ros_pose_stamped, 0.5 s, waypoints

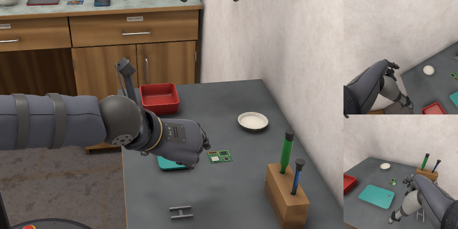R 470 -202 967, -11 53 -84, 98 20 0, 72, tips 15 -12 123, 15 105 124, 6 43 74, -10 40 66, -21 39 60. L 526 123 1148, -1 -16 -99, -98 -19 4, 72, tips 15 12 123, 15 -105 124, 6 -44 74, -10 -40 66, -21 -39 60. Base. Camera 509 -868 1489, -6 83 -56, 100 7 -1
right_pose: {position: {x: 0.4696, y: -0.2019, z: 0.9667}, orientation: {x: -0.605, y: -0.744, z: -0.180, w: 0.220}}
right_gripper: {position: 0.0717}
right_thumb: {thumb_x: 0.0152, thumb_y: -0.0123, thumb_z: 0.1230}
right_index: {index_x: 0.0154, index_y: 0.1054, index_z: 0.1238}
right_middle: {middle_x: 0.0059, middle_y: 0.0434, middle_z: 0.0742}
right_ring: {ring_x: -0.0102, ring_y: 0.0401, ring_z: 0.0658}
right_little: {little_x: -0.0212, little_y: 0.0394, little_z: 0.0597}
left_pose: {position: {x: 0.5265, y: 0.1229, z: 1.1478}, orientation: {x: 0.769, y: -0.635, z: 0.047, w: 0.063}}
left_gripper: {position: 0.0718}
left_thumb: {thumb_x: 0.0151, thumb_y: 0.0123, thumb_z: 0.1230}
left_index: {index_x: 0.0154, index_y: -0.1054, index_z: 0.1238}
left_middle: {middle_x: 0.0059, middle_y: -0.0436, middle_z: 0.0741}
left_ring: {ring_x: -0.0101, ring_y: -0.0402, ring_z: 0.0658}
left_little: {little_x: -0.0212, little_y: -0.0394, little_z: 0.0595}
base: {forward: 0.0000, left: 0.0000, turn_left: 0.000}

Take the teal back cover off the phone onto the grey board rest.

right_pose: {position: {x: 0.4692, y: -0.2020, z: 0.9669}, orientation: {x: -0.605, y: -0.744, z: -0.180, w: 0.220}}
right_gripper: {position: 0.0716}
right_thumb: {thumb_x: 0.0149, thumb_y: -0.0120, thumb_z: 0.1231}
right_index: {index_x: 0.0158, index_y: 0.1057, index_z: 0.1242}
right_middle: {middle_x: 0.0059, middle_y: 0.0433, middle_z: 0.0742}
right_little: {little_x: -0.0209, little_y: 0.0395, little_z: 0.0596}
left_pose: {position: {x: 0.4657, y: -0.0205, z: 1.0021}, orientation: {x: 0.772, y: -0.617, z: 0.116, w: 0.097}}
left_gripper: {position: 0.0719}
left_thumb: {thumb_x: 0.0150, thumb_y: 0.0120, thumb_z: 0.1231}
left_index: {index_x: 0.0155, index_y: -0.1056, index_z: 0.1242}
left_middle: {middle_x: 0.0059, middle_y: -0.0435, middle_z: 0.0746}
left_ring: {ring_x: -0.0102, ring_y: -0.0402, ring_z: 0.0658}
left_little: {little_x: -0.0209, little_y: -0.0395, little_z: 0.0595}
base: {forward: 0.0002, left: 0.0000, turn_left: 0.000}
